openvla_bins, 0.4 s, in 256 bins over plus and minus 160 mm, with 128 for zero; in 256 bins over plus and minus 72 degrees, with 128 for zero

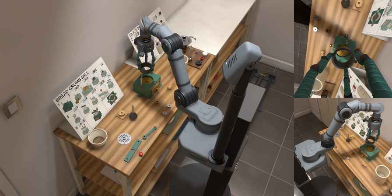R -6 -201 1827, 1 67 74, -88 35 -31, 78. Base. Camera 1423, 0 -67 -74

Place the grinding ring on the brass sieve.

133 150 163 128 128 128 135 128 128 128
